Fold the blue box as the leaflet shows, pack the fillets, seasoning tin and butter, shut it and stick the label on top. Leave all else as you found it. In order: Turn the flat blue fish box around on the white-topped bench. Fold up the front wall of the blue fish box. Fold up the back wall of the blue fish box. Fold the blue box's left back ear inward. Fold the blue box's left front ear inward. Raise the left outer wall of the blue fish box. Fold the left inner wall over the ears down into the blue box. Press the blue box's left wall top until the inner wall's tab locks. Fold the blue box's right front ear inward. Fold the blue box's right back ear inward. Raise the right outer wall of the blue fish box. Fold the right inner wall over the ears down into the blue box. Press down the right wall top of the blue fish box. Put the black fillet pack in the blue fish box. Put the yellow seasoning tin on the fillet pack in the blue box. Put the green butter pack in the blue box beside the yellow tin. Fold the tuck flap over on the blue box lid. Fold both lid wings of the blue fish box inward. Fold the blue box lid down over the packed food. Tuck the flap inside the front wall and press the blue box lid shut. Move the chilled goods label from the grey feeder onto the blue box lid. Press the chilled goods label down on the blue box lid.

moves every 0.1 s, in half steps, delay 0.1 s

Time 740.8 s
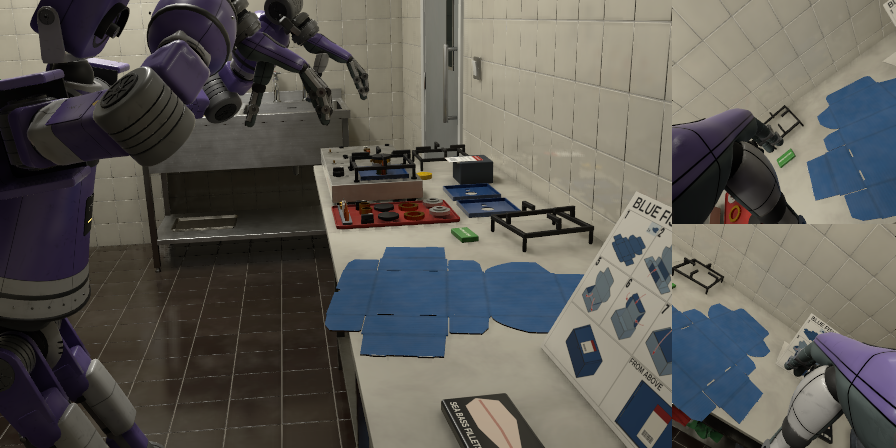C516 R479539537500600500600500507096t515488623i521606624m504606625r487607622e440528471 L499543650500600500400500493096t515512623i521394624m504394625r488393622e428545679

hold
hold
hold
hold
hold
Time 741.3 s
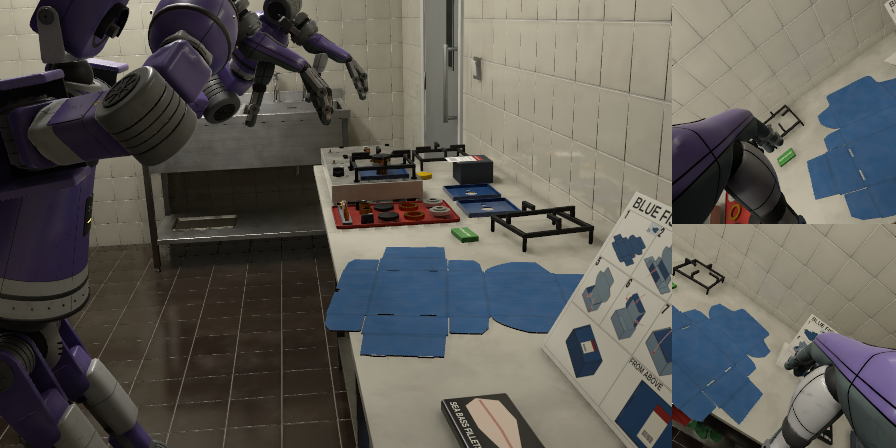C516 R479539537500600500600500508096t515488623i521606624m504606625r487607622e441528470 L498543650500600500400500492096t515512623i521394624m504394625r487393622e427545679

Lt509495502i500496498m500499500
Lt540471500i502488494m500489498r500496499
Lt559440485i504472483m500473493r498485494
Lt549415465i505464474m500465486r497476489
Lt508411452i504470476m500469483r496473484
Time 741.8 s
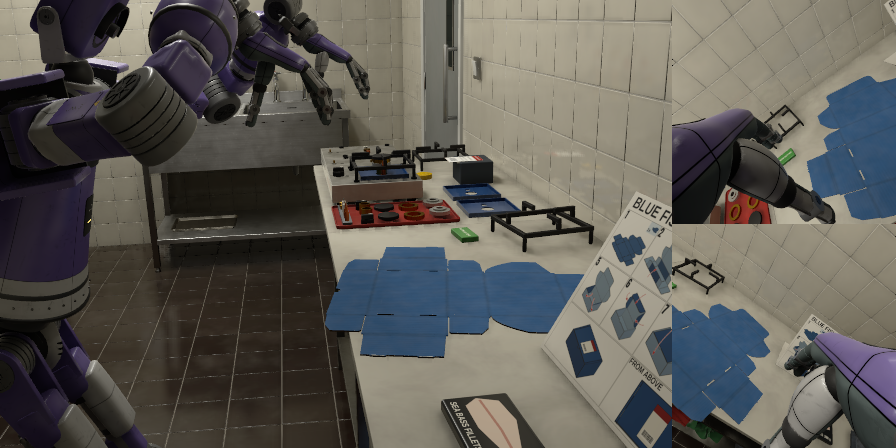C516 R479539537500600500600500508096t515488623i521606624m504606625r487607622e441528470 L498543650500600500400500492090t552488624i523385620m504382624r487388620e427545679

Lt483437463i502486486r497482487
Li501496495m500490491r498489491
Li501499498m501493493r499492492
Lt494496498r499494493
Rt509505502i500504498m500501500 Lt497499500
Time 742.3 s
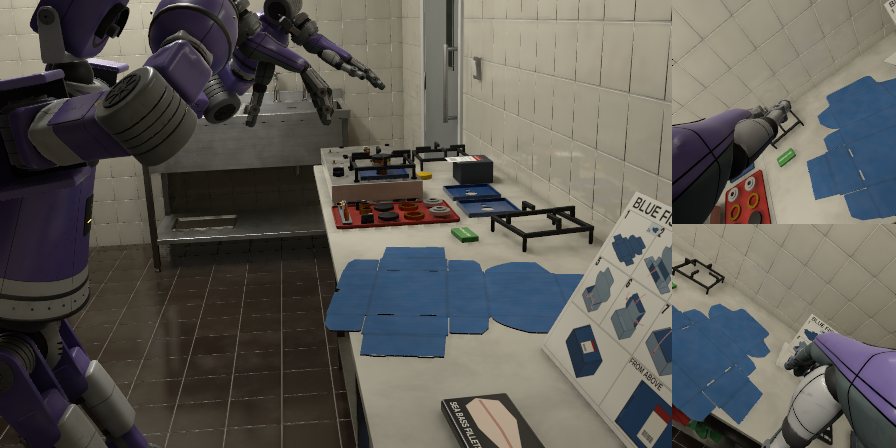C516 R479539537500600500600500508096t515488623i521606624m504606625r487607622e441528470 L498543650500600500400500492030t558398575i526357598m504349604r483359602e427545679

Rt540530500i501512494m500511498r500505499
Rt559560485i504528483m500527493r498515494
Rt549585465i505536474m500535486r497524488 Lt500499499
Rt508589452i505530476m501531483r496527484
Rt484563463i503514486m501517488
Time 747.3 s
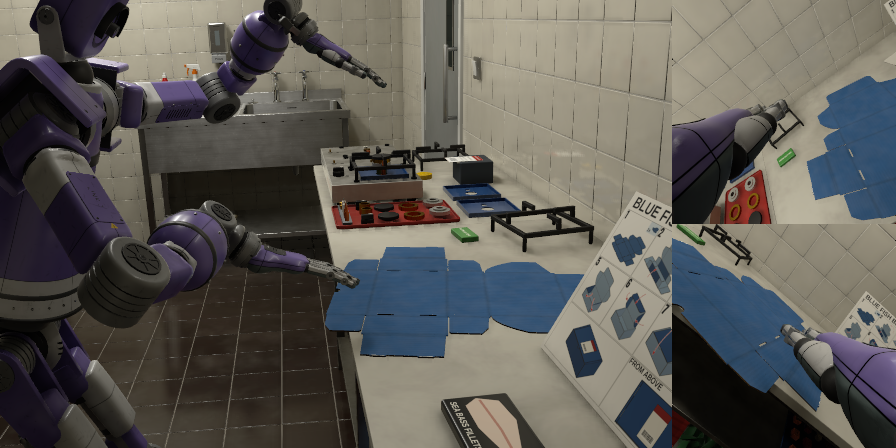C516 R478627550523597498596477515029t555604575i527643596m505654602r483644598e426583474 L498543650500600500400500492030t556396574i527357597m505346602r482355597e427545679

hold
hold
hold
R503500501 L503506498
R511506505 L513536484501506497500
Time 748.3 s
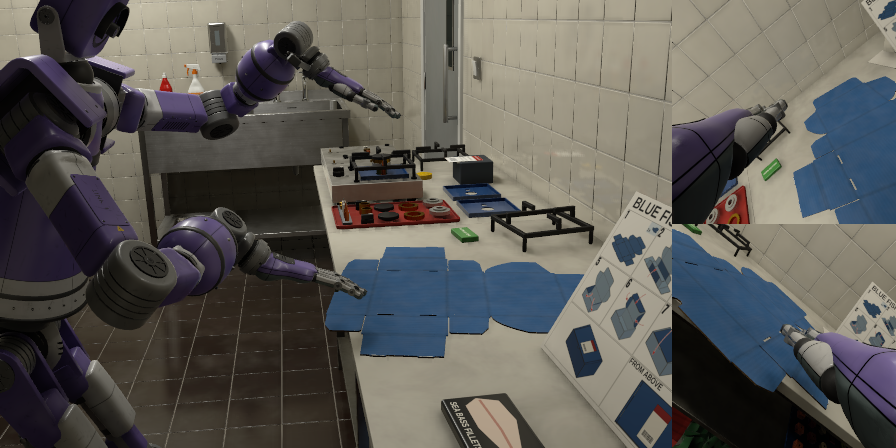C516 R482632553521598498597479513029t555604575i527643596m505654602r483644598e427585477 L506563642505600500400505503030t556396574i527357597m505346602r482355597e426555678

R523520513 L537594459500514493500
R523518513 L537592461500512493500
R522518512 L536592460500512493500
R523520513500498500500 L537594459500514493500
R523520513 L538592460502514492500
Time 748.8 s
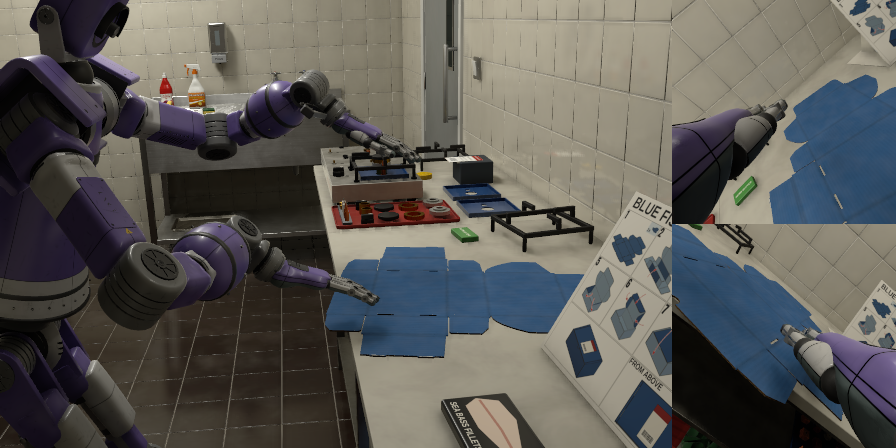C516 R488636556521598498597479513029t555604575i527643596m505654602r483644598e430587482 L516586631511599500402511515030t556396574i527357597m505346602r482355597e427567673

R522520514 L538592460502514492500e507534471
R519520511 L538594460500514493500
R516520509e509504513 L538592460500514493500
R509522506e507502510 L538592460500514493500
R504522502 L540590459502512492500
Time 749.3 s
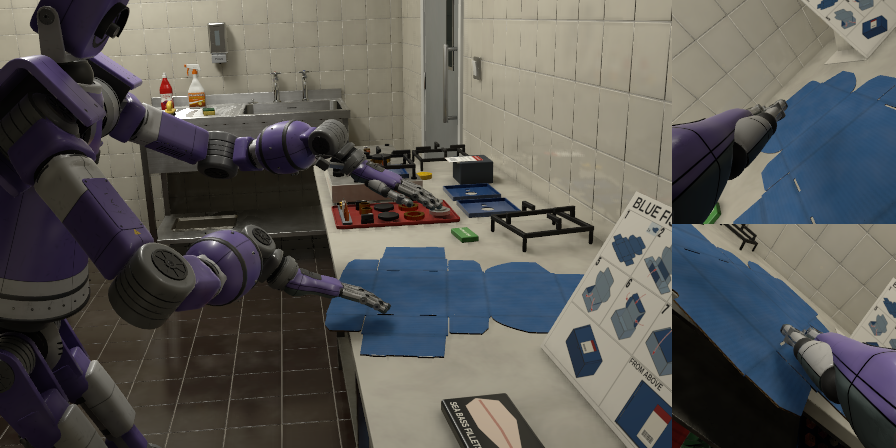C516 R493642559521598498597479513029t555604575i527643596m505654602r483644598e432589486 L526610621516599498405516527030t556396574i527357597m505346602r482355597e429576664

R501522502 L542592458500512493500
R500520500 L543588460501510494500
R500518500 L544590459499506496500
R500516500 L546584460501502497500
R500516500 L538582467
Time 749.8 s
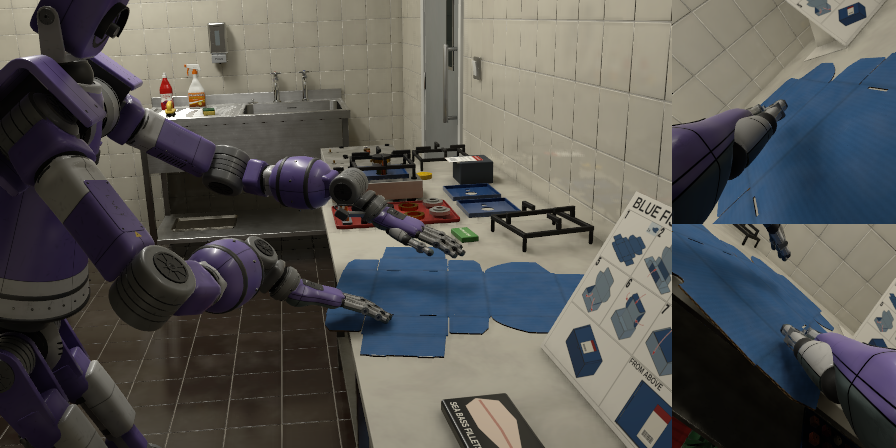C516 R493647559521598498597479513029t555604575i527643596m505654602r483644598e431590487 L537634610521598497409520535030t556396574i527357597m505346602r482355597e435582648

R499516498m500500499 L524574479
R499518498i500499501 L512566492
R499518498i500499502m500498502 L505552497
R500516500i500499502m500498503 L503530501
R501514494i500499502m500498503 L498520504m499503503
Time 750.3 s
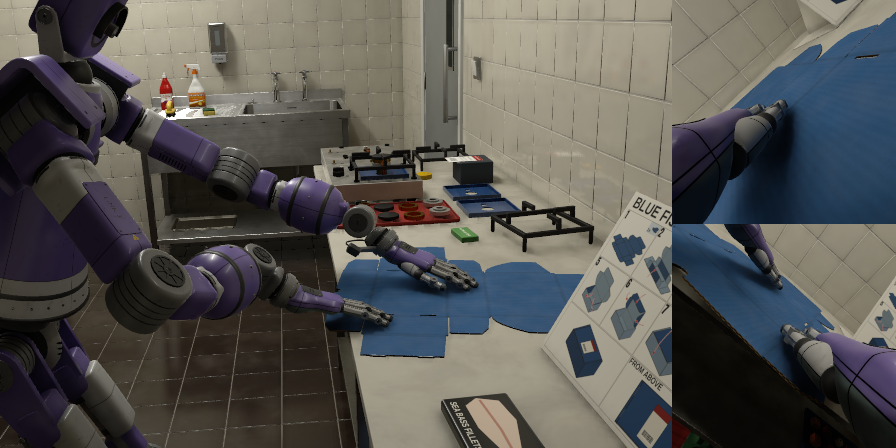C516 R493650559523597498596477513032t555604575i527646594m504657598r482646596e430592488 L542649606523597497409522535032t556396574i527355594m505343598r482355596e442581629

R511512473499496506500i500497504m500497504 L479514509501498504500m499504505r500501502
R522510450499490506500m500495506r500498503 L458512513502496506500e462532576
R529508435497490507500m499494507 L439512516503494508500
R528508438498490508500i498495506m498494507r498497504 L430510518501492509500m500506507r501503504
R534508446500490507500i498494507m497494507 L427510520500492507500i500504505m501506508
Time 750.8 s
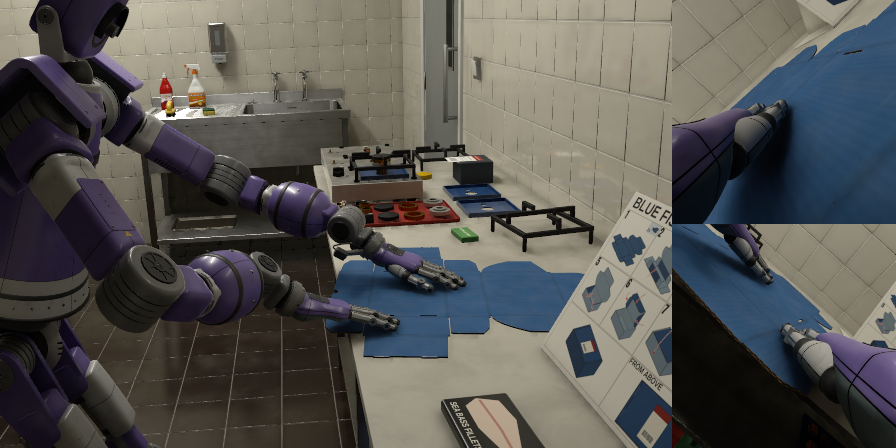C516 R497650551525597499595476521032t555604575i528646594m506657598r483646596e429588482 L534650608524597497409524533034t556396574i527353592m503342596r482353595e435587640

R538510456500490507500i499495506m497494507e513468480 L426510523502492506500i499504506m501507508
R540510466498490508500i499495506m497494508r500497503 L425512521503492508500i499505506m501508509
R541510475498490508500i500495506m497493508 L422512520503492508500i499506507m501508509r499502503
R543512486498490508500m497492509 L421512519501492509500i499505506m501509510
R545514496498490508500 L423512518501492509500i499506507
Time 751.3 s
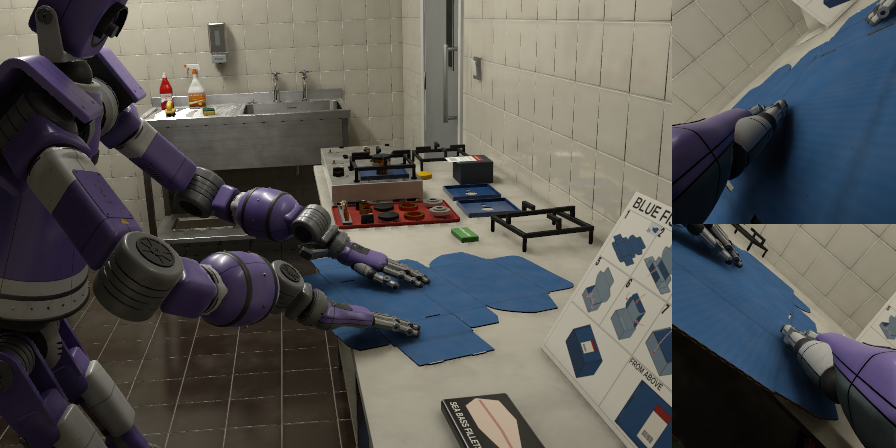C516 R507649543525597503592476531030t555604575i526644596m505655600r481644598e430582477 L516650612525597499407524527032t556396574i527355594m504344598r483354596e418596653

R547514505497490509500r501499501 L423514515503492508500i499507507m501509510r499503503
R548514511497490509500i502496504m498492508 L422514509503492508500i500506507m501510511e442512529
R549514520497488509500 L420514503501492509500i500507507r500503503e444510525
R548514526497488509500 L426514496501492509500i501507507m502511511r500503502e451510516
R544514531497490509500i502496504m498492509r501500501 L427514491501492509500i501507507m502511511r500503502
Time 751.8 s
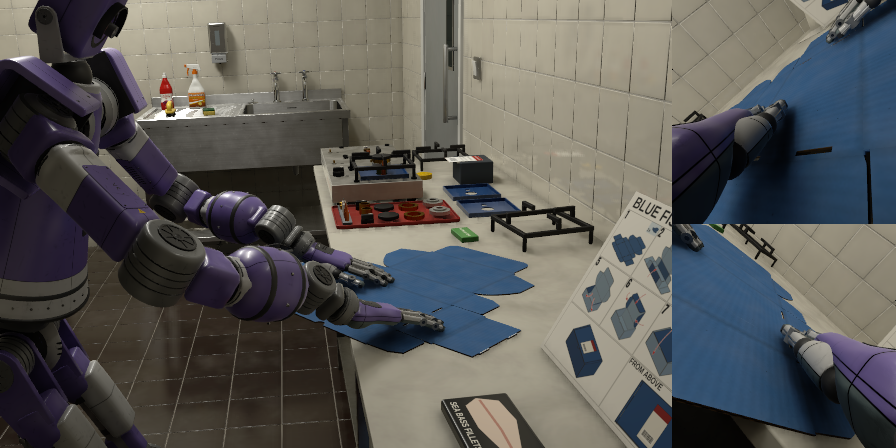C516 R519649546525597506588475541030t555604575i526643597m504654601r482644598e437579482 L497649614525597500405525521031t556396574i526356596m504345600r482355598e402600661

R542514535497490509500r501500500 L427516484501492509500i501506507m502511511
R541514540495488511500m499492509 L430516477502492511500i500506507m502510511r500502502
R539514544494488509500r500501498 L434516469502492511500i500506507m502511511r500501501
R533516546494488509500i502496504r500501499 L440516460502492511500m503511512
R525516546494488509500i501496504 L444516455501494509500
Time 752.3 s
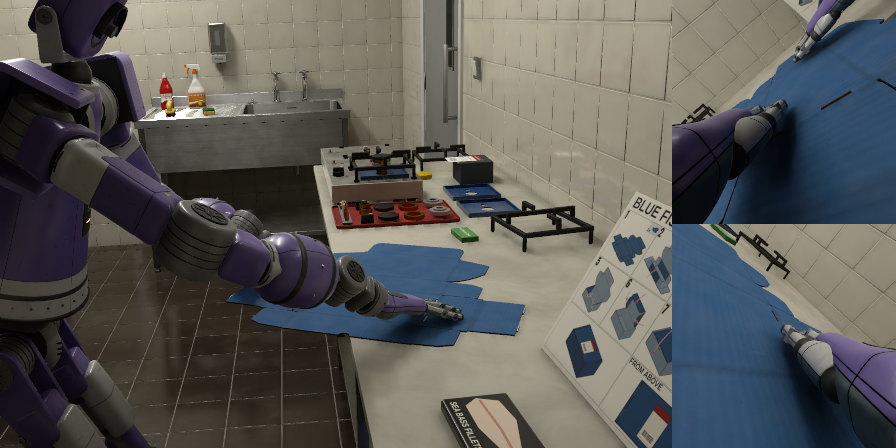C516 R530649556524597508583475551029t555604575i527643597m504654602r482644599e447576495 L481649608525597501404525515031t556396574i527356596m503345600r482356598e389604660

R517514532r501501498 L459516467501496509500m504512512
Ri501496505m500492508r500502496 Lm504512512r501500501
Ri501496505r500502497 L492514498502500511500
Rm500492508r499501498 Lm504512512r501501502
Ri501497503 Li501506506m504513513r501502503
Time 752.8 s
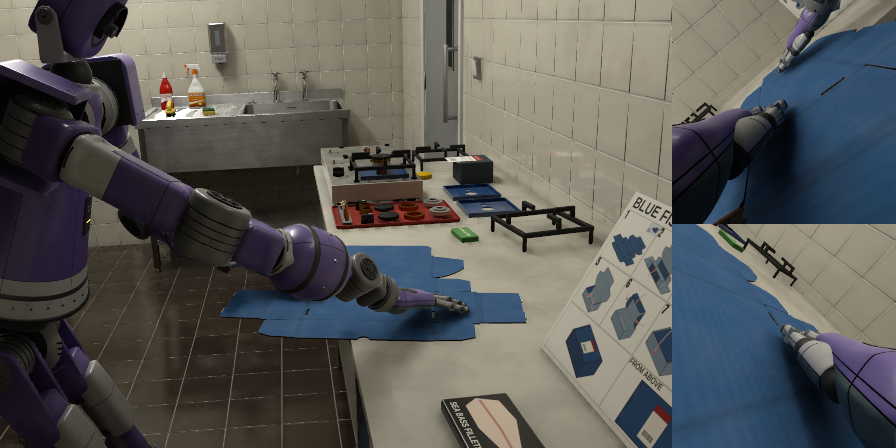C516 R534649561524597509580475554029t555604575i527643598m504653602r483644599e452573503 L475649602525597502404525512031t556396574i526356596m503345601r482355598e384607656

L493516497
L490516481502494511500
Ri500498503 L485516462502488511500i502507507m505513513r501501501e507518460
Rr500502497 L482516447499486510500m505514513e505524446
Ri500498503m501493508r500502496 L482516444499486510500e505524442
Ri500498502 L481516446501484512500m506514513e504522437
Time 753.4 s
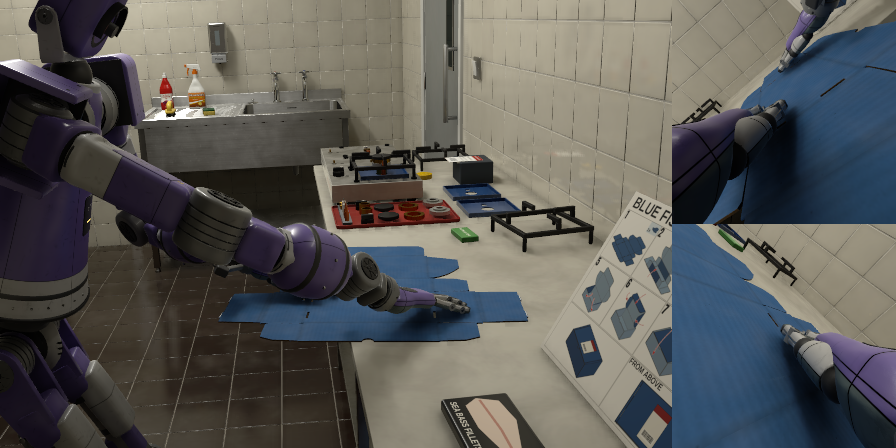C516 R534649561524597509580475554029t555604575i527643598m504653602r482643600e452573503 L474649597526597504403525504030t556396574i526357597m503346601r482356598e384611649

Ri501498502r500502496 L481516446502486511500
R493514500496500508500r500502496 L481516446502486511500
Ri501498502m500491508r500502495 L482516447501486512500m506514513r501500500
Rr500503494 L486516464501492512500
Rr499504493 L490516481501498512500i502506506
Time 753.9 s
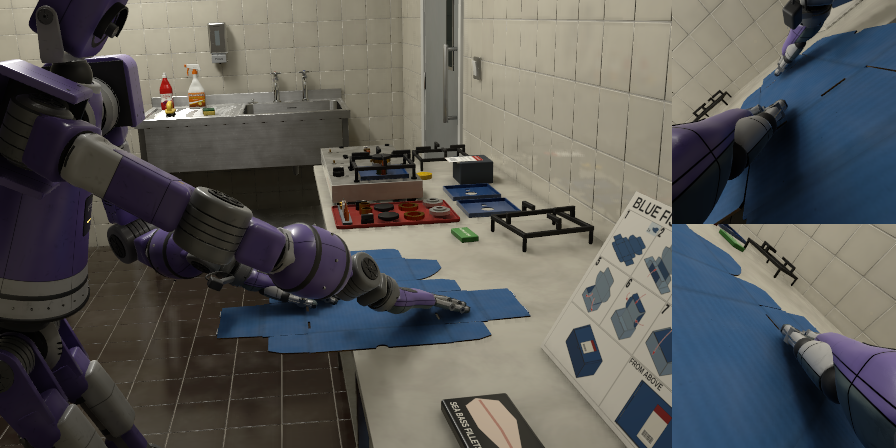C516 R534649561524597509580475554030t555604575i527644597m505654601r482645598e452573503 L471649584525597507404526489030t556396574i526357597m503346601r483356598e383616632

R494514499i500497503m499491509r500500501
Rr500498504 L493516497m507514514
Rm499491510 L494516499i503506506
L496516515499510510500m507515514
L500516536499516510500m507514513r499500500
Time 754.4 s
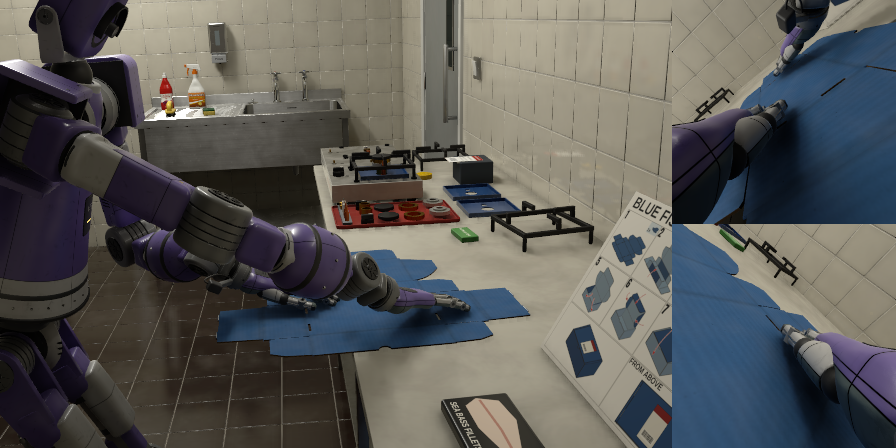C516 R534649561523597509580475554030t555604575i527644596m505654601r482646597e452573503 L471649582524597508404525487030t556396574i527357597m504346601r483355598e383616630

L504516550501518512500r499500500
Rm499490510 L505516554501516512500i499505506m503514513
L506518542501510512500i498505506m501514512
Rm499490511 Li498504505m496513512
Ri500497504 L502518513m495512512
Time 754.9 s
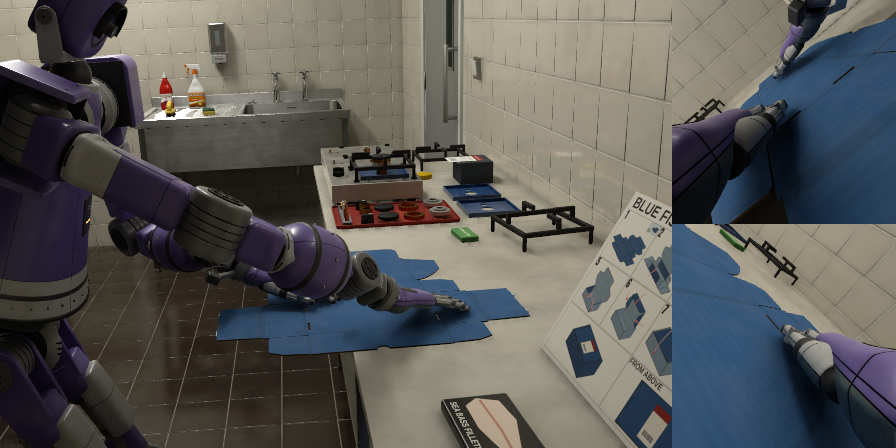C516 R533649561523597509580476554030t555604575i527644596m505654601r482645597e452573504 L471649590527596505404527501028t556396574i532358598m515348603r482355598e382613643

L501518512i497504504m493512512
R494512499m499490510 L501514512i496503504m492512512
R494488499i500497503 L501496512m491511512e519498504
R491462497i500497503m499490510e512460475 L502476511502496513500i495503503m490511511
R471456481494502506500i500499500 L507466503501504512500i495501501m490510510
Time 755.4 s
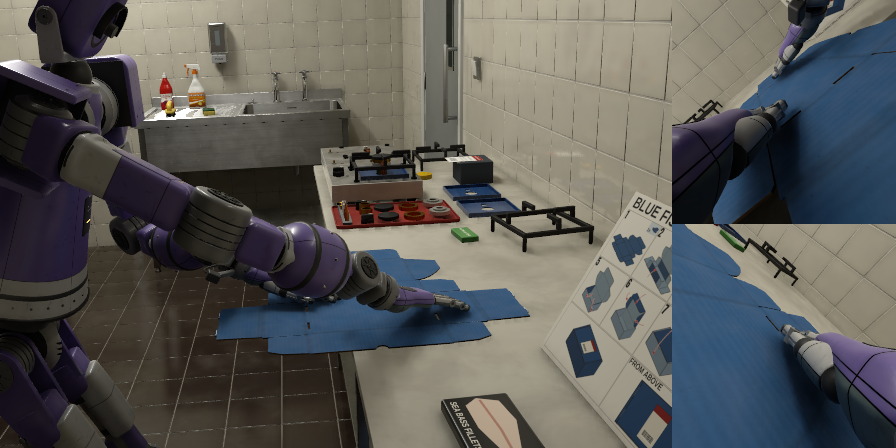C516 R533648561523597509580476555028t555604575i527642599m504652604r482645597e452572502 L471648591526597505403526502028t556396574i529359600m513349604r482355598e383613644

R444460463494504502500i500502497m500498502 L511464495499514510500i497498497m492510508
R420484445494504499500i500503497m501506494 L515478490500522507500i500496495m494499499
R413494438495506496500m501507492 L517488489501526504500m500490491
R409502435495506496500m501507492 L517498493499528503500m502488489
R408504436495506496500 L519498497499530503500i501499499m503492492
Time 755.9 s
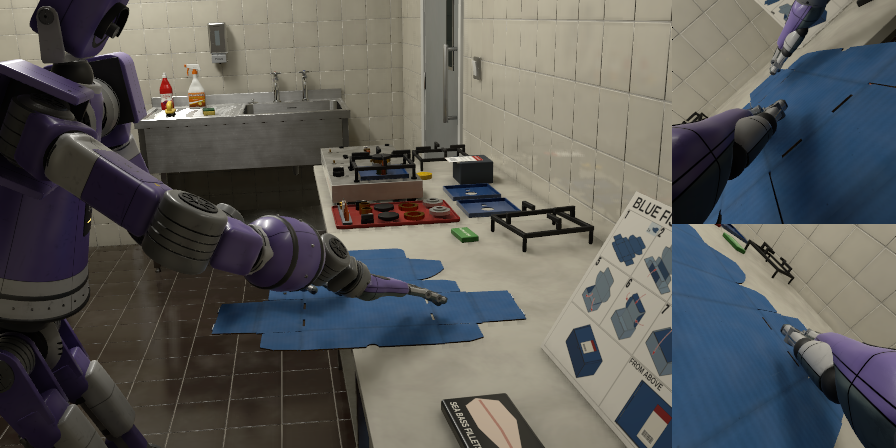C516 R519640551523597504582478553027t555604575i527644597m504649606r482645597e444570483 L474642589521598502403520516025t556396574i526358598m501356611r482355598e390610648

R410504440495504496500e434500429 L519498497501530502500m502496495
R406508438495504496500m500501499e431494433 L522498500501530502500
R408508436495506496500e429490439 L522498505499530503500
R410506437495506496500e429486447 L524496508499530503500
R409506438495506496500e428480449 L525498512499530503500
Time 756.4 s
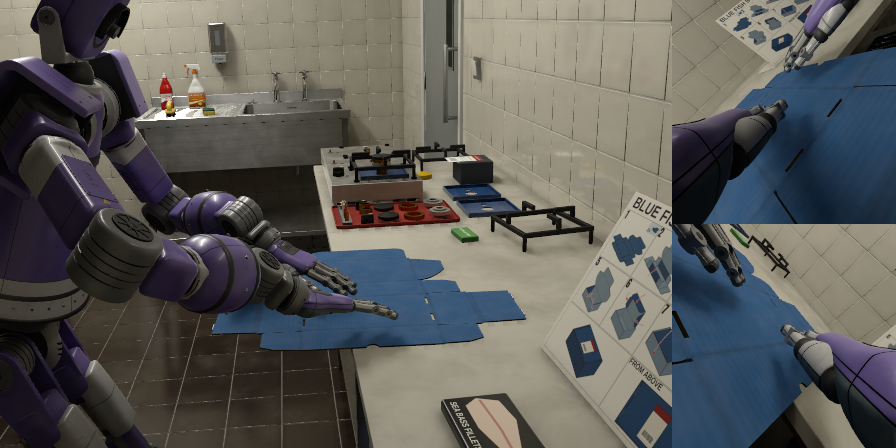C516 R495641534528596498584476550029t555604575i527644597m505653602r482645597e425570464 L480641589519598498411518542030t556396574i527357597m505347602r482355598e399604656

R406508438495506496500e430476453 L526498514499530503500
R407506439495506496500 L530496516499530503500
R406508438493504497500 L533498517501530502500
R409508438492504496500 L537502519501528502500
R414516442495506496500 L533512521499526503500
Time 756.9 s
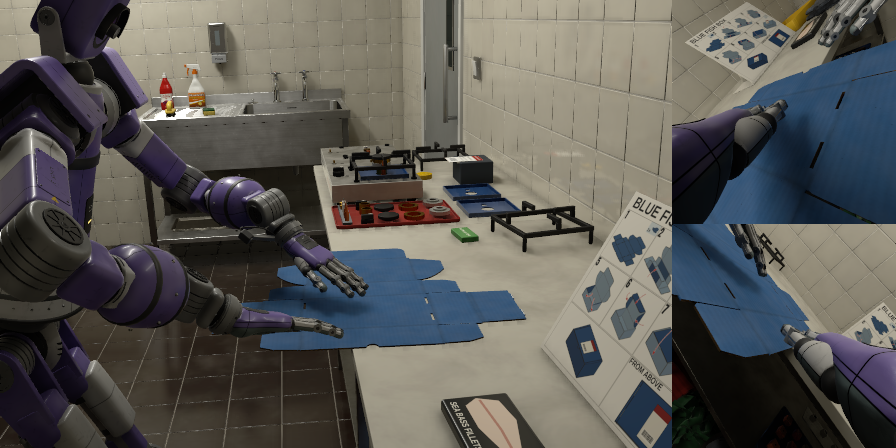C516 R471641518532594492585475546029t555604575i527644597m505653602r482645597e407563452 L487640592516599494425516564030t556396574i527357597m505347602r482355598e409594664

R434538455496504498500 L524526515498518501500
R461564473497502499500 L509540506
R482582488 L499550498
R495580496 L499546498
R500554500 L498532501
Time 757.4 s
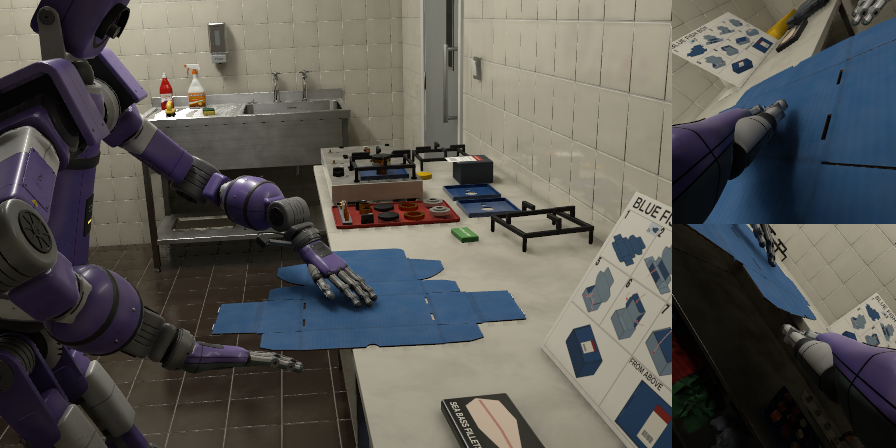C516 R457653508534593489586474545029t555604575i527644597m505653602r482645597e400563450 L492647595514599491434516573030t556396574i527357597m505346600r482355598e414591664

L497524502m500502502
Lm500502503
Lm500503504
Li500504505m500503505r500503503
Lm500505506
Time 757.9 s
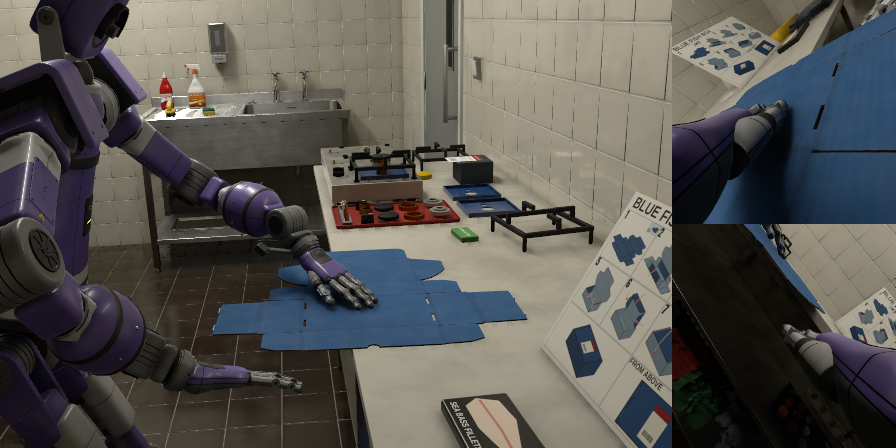C516 R456660509534593488586474545029t555604575i527644597m505653602r482645597e400568452 L492649595518598489435520573034t556396574i527353593m504342596r482353595e413592664

Li500505506m500506508r500504504
R503502501 Li500506507m500509510
Li500506507m500508510
Li500506507m500508510r501503504
R502500499 Li500506508m500509511r501504504
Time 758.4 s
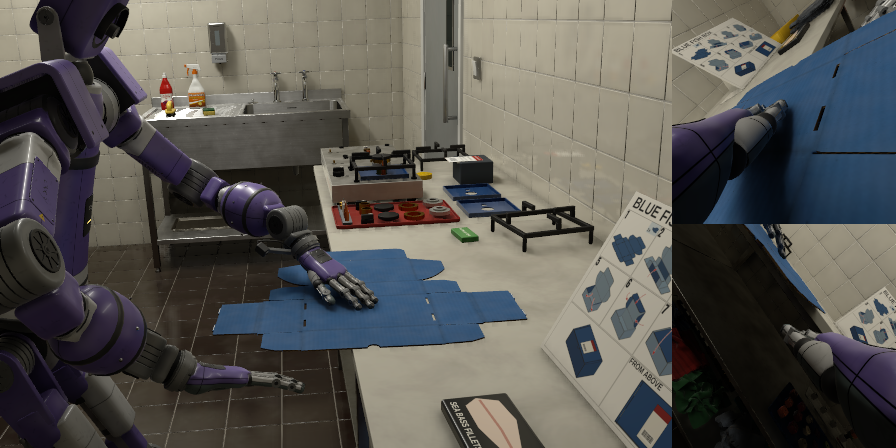C516 R457660509534593488586474545029t555604575i527644597m505653602r482645597e400568452 L492649595518598488435521573032t556396574i527355594m504343598r482355596e413592664

Re507496500 Li500507508m500508509r501504505
Lm500508509
Li500506506r500504504
R510504519499502496500 Lm500508509r500502503
R527510559498504489500 Li500506507
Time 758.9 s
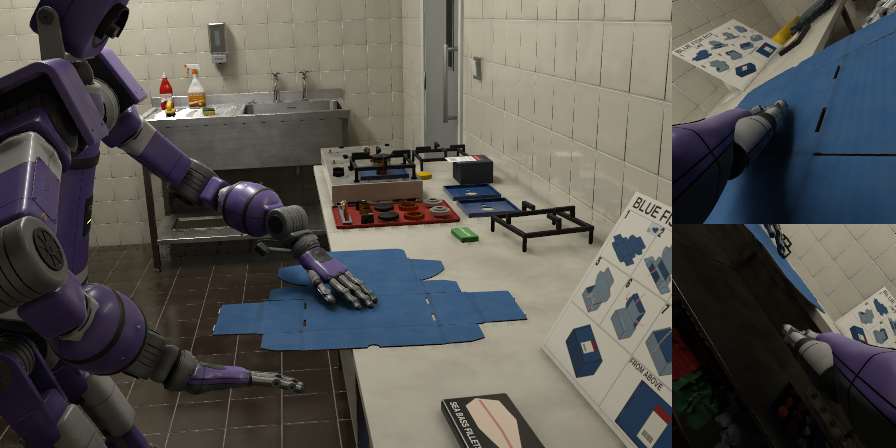C516 R457660508534593488586474545029t555604575i527644597m505653602r482645597e401568452 L493648594518598488435521573031t556396574i527356596m504345600r482356598e412592664

R544512588496506486500 Lm500509509
R554510589497506488500 Li500507507
R554496563496504491500 Lm501510510r501504504
R544476533494498492500 Lm501511511
R533460510492490491500e519482497
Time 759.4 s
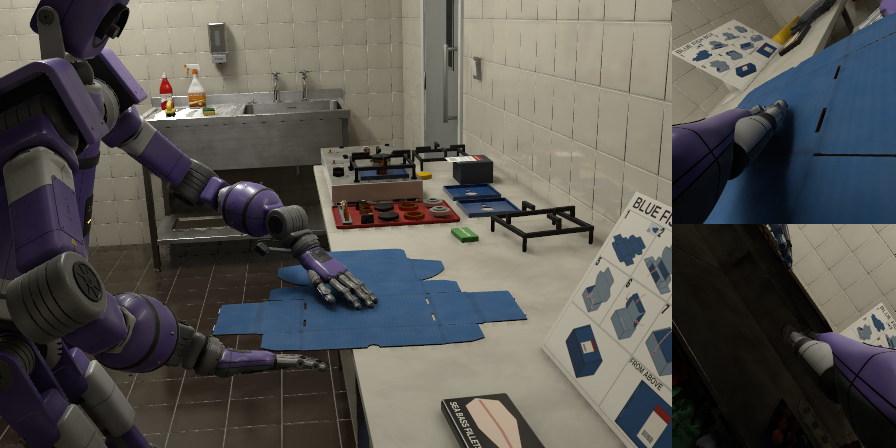C516 R469661526543589484585467542029t555604575i527644597m505653602r482645597e408583463 L493648594519597488435522573030t556396574i527357597m504346600r482356599e412592664

R523456487487480492500m500500501 Lr500501501
R518456476485474496500 Lm500511511
R519454471484470498500m499501499 Lr500501500
R521454477487470502500 Lr500500499
R524452486489468505500m499500499
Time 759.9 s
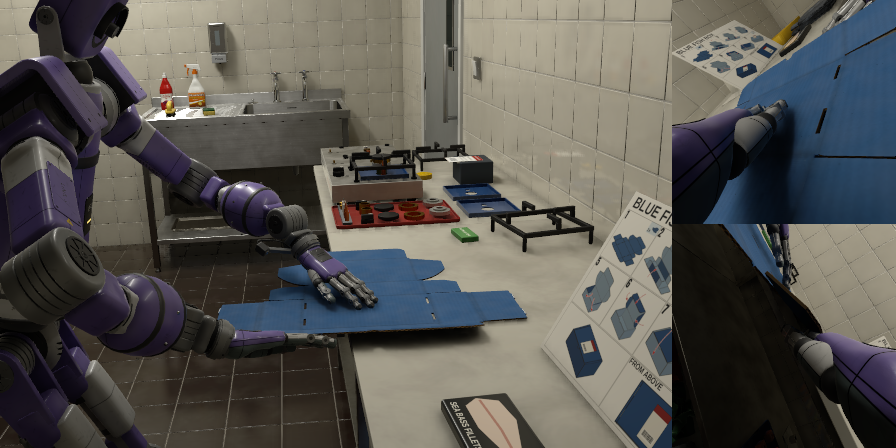C516 R474650522550585483573470562028t555604575i527643597m505651605r482645597e410574458 L493648594519597488435522573030t556396574i527357597m504346601r482357599e412592664

R528450496492468510500m499502497 Lr500501501
R533448502496470515500i499501498m499504496 Lm501512512r500499500
R535450510500476522500m499504496 Lr500499499
R539450522506482527500m499504496 Lr500499499
R540454531508490531500m500503496
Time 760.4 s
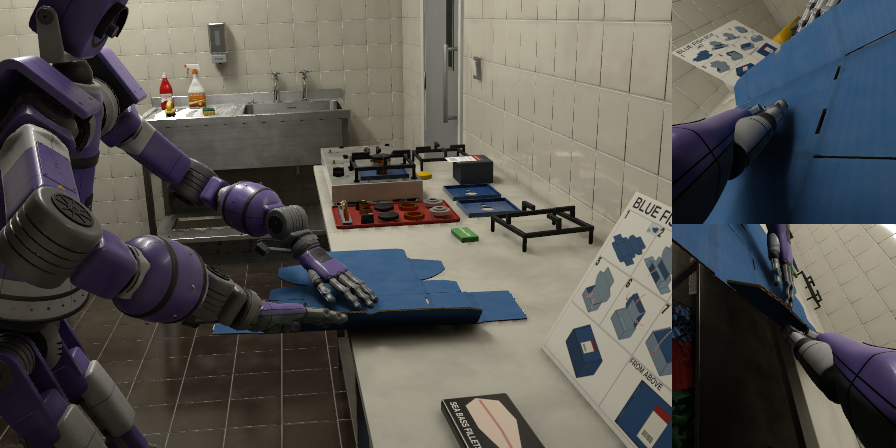C516 R481638521542590490557483580028t555604575i527641599m504653603r482645597e413560453 L493648594519597488435522573030t556396574i527357597m504346601r482356598e412592664

R534460537509496532500 Li500506507m501512513
R524464544509500535500
R507472550510506537500e560456530 Lm501513513
R494480559511510538500m500502497 Li500506506m501511511
R488490568511514538500i501506494m500503496 Li500505506
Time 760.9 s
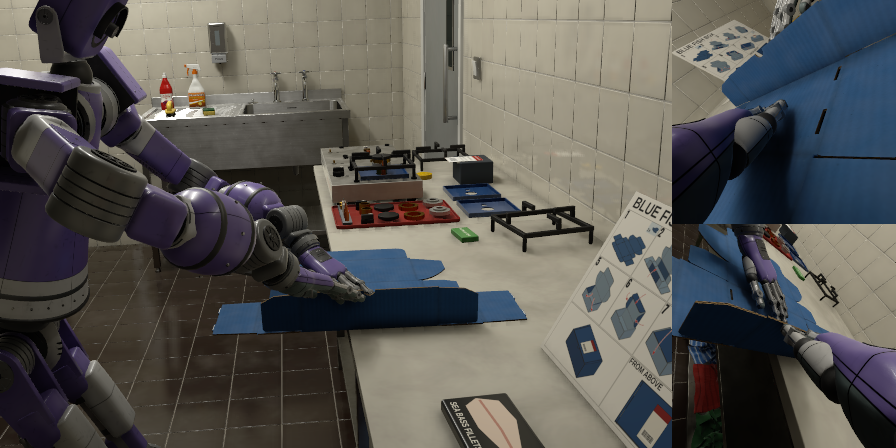C516 R486629532514599497561493579027t555604575i525639601m504654602r482645597e427549458 L493648594519597488435522573030t556396574i527357598m504346602r482355597e412592664

R486504574510514534500i502506493m500502498 Lm501512511
R489518574510514529500i504506493 Li500505505m501512512
R490518550506510520500i504506493 Lm501513513
R493500500500500500500i505505495m500499500
R496486455494490484500i504504496m501500500
